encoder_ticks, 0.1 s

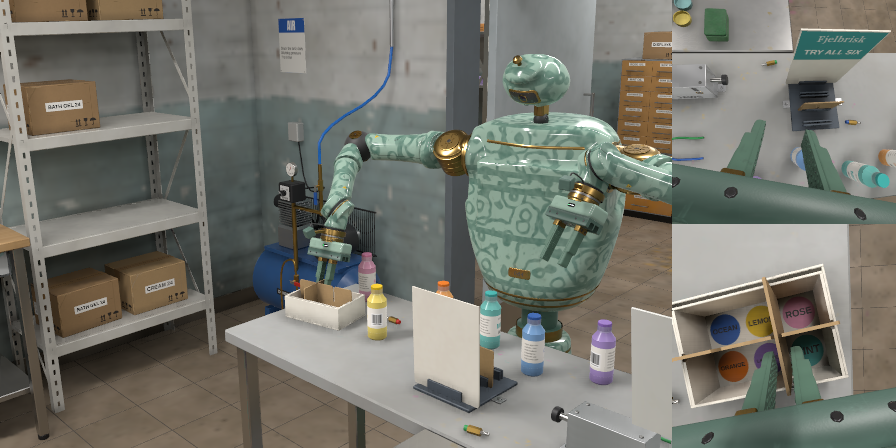R joints 51 93 -74 118 -130 55 20, 380 -460 75, 35 0 -94, 1 -100 1, 17. L joints 82 59 -61 125 -136 100 7, 475 215 295, 49 -22 -84, -43 -90 -1, 40. Torso joints 383. Base. Camera 1864 740 765, -76 -59 -26, -61 80 -3
2628,3102,1206,3386,570,2673,2277,17,2985,2720,1354,3472,496,3188,2126,40,383,0,0,2048

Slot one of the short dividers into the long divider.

2628,3101,1206,3386,570,2673,2276,31,2985,2720,1354,3471,495,3187,2126,40,383,0,0,2048
